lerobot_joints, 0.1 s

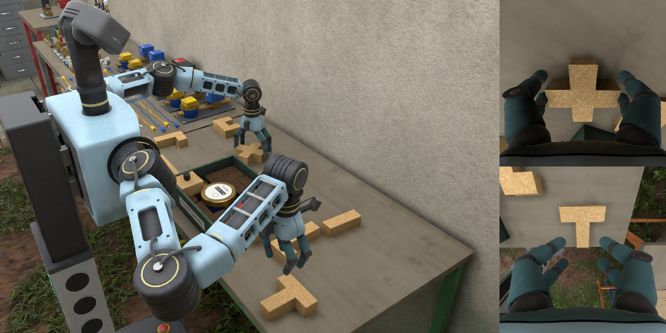R joints 114 114 -101 132 -90 104 -72, 283 -433 959, 0 0 -100, 0 -100 0, 46, tips 19 -31 131, 19 31 131, -19 31 131, -19 -31 131. L joints 90 20 -111 49 -76 74 -36, 613 198 838, 0 0 -100, 45 -89 0, 98, tips 19 57 131, 19 -57 131, -19 -62 129, -19 63 129. Torso joints 659. Base. Camera -166 -1022 1660, 45 72 -53, 84 -55 -3
{"right_j1.pos": 113.7, "right_j2.pos": 114.4, "right_j3.pos": -101.3, "right_j4.pos": 131.7, "right_j5.pos": -90.2, "right_j6.pos": 104.1, "right_j7.pos": -71.7, "right_grip.pos": 41, "right_thumb_x.pos": 18.8, "right_thumb_y.pos": -31.1, "right_thumb_z.pos": 130.6, "right_index_x.pos": 18.6, "right_index_y.pos": 31.0, "right_index_z.pos": 131.1, "right_middle_x.pos": -18.6, "right_middle_y.pos": 31.1, "right_middle_z.pos": 130.8, "right_ring_x.pos": -18.6, "right_ring_y.pos": -30.9, "right_ring_z.pos": 130.7, "left_j1.pos": 89.9, "left_j2.pos": 20.4, "left_j3.pos": -111.1, "left_j4.pos": 49.1, "left_j5.pos": -75.9, "left_j6.pos": 74.0, "left_j7.pos": -36.4, "left_grip.pos": 88, "left_thumb_x.pos": 18.6, "left_thumb_y.pos": 57.5, "left_thumb_z.pos": 131.1, "left_index_x.pos": 18.6, "left_index_y.pos": -57.2, "left_index_z.pos": 131.1, "left_middle_x.pos": -18.6, "left_middle_y.pos": -61.9, "left_middle_z.pos": 129.4, "left_ring_x.pos": -18.6, "left_ring_y.pos": 62.6, "left_ring_z.pos": 129.3, "t1.pos": 658.9, "forward.pos": 0.0, "left.pos": 0.0, "turn_left.pos": 0.0}

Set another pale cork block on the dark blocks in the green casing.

{"right_j1.pos": 113.7, "right_j2.pos": 114.5, "right_j3.pos": -101.3, "right_j4.pos": 131.8, "right_j5.pos": -90.2, "right_j6.pos": 104.1, "right_j7.pos": -71.7, "right_grip.pos": 41, "right_thumb_x.pos": 18.8, "right_thumb_y.pos": -31.3, "right_thumb_z.pos": 130.6, "right_index_x.pos": 18.6, "right_index_y.pos": 31.3, "right_index_z.pos": 130.7, "right_middle_x.pos": -18.6, "right_middle_y.pos": 31.4, "right_middle_z.pos": 130.8, "right_ring_x.pos": -18.6, "right_ring_y.pos": -31.2, "right_ring_z.pos": 130.8, "left_j1.pos": 93.9, "left_j2.pos": 22.0, "left_j3.pos": -110.4, "left_j4.pos": 53.2, "left_j5.pos": -75.5, "left_j6.pos": 77.1, "left_j7.pos": -34.3, "left_grip.pos": 89, "left_thumb_x.pos": 18.6, "left_thumb_y.pos": 57.7, "left_thumb_z.pos": 131.0, "left_index_x.pos": 18.6, "left_index_y.pos": -57.5, "left_index_z.pos": 131.0, "left_middle_x.pos": -18.6, "left_middle_y.pos": -43.9, "left_middle_z.pos": 133.4, "left_ring_x.pos": -18.6, "left_ring_y.pos": 43.6, "left_ring_z.pos": 133.3, "t1.pos": 659.0, "forward.pos": 0.0, "left.pos": 0.0, "turn_left.pos": 0.0}
